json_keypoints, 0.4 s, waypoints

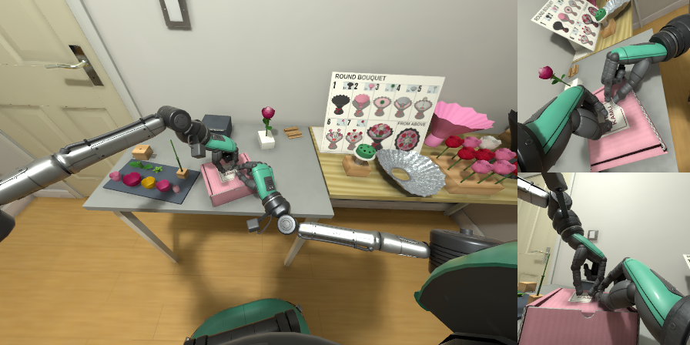R 516 -58 87, 76 52 -39, 55 -20 81, 0, tips 15 34 126, 17 51 125, 7 45 62, -10 43 56, -22 42 51. L 538 -20 79, -2 2 -100, -29 96 3, 3, tips 15 -33 124, 16 -58 125, 6 -44 75, -10 -40 67, -21 -39 60. Base. Camera 146 -19 490, 64 -18 -75, -23 -97 3
{"right": {"points": [425.0, -120.1, 133.4, 510.7, -55.6, 78.6, 521.7, -59.6, 94.8], "thumb": [14.7, 34.5, 125.6], "index": [16.8, 50.6, 124.7], "middle": [6.5, 45.5, 62.4], "ring": [-9.8, 42.8, 55.9], "little": [-22.0, 41.9, 50.6]}, "left": {"points": [540.2, -22.7, 198.6, 534.9, -8.9, 79.0, 541.6, -30.9, 78.4], "thumb": [15.0, -33.1, 124.3], "index": [15.9, -58.5, 124.7], "middle": [5.9, -43.8, 74.8], "ring": [-9.9, -40.1, 66.6], "little": [-21.3, -39.2, 59.6]}, "base": [0.0, 0.0, 0.000]}

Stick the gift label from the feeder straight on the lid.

{"right": {"points": [420.0, -128.7, 136.5, 504.0, -63.7, 79.2, 518.2, -68.7, 100.0], "thumb": [15.4, 30.5, 124.8], "index": [15.8, 58.9, 125.1], "middle": [6.5, 44.0, 65.4], "ring": [-9.8, 40.8, 57.9], "little": [-21.5, 41.5, 50.9]}, "left": {"points": [540.9, -21.3, 189.8, 534.1, -4.4, 70.4, 542.2, -30.4, 69.4], "thumb": [14.9, -33.0, 124.8], "index": [14.5, -66.1, 126.5], "middle": [5.8, -43.6, 74.8], "ring": [-10.1, -40.3, 65.8], "little": [-21.4, -38.6, 59.6]}, "base": [0.5, -0.3, 0.000]}
